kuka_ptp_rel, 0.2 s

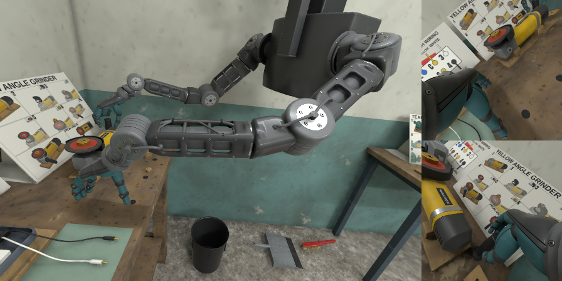R joints 33 16 -3 71 20 -60 -6, 710 -335 79, 12 0 -99, 99 7 12, 45, tips 15 17 124, 24 77 126, 7 76 125, -10 40 66. L joints 58 15 -54 48 61 -51 -19, 721 112 53, 0 1 -100, -78 62 1, 96, tips 15 12 123, 21 -106 124, 4 -106 125, -13 -107 122. Torso joints 452. Base. Camera 679 575 427, -43 -80 -43, -90 43 10

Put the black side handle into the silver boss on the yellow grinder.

R: PTP_REL {A1 -0.11, A2 0.01, A3 0.02, A4 -0.30, A5 0.08, A6 0.38, A7 -0.15}
R: GRIP(45.1)
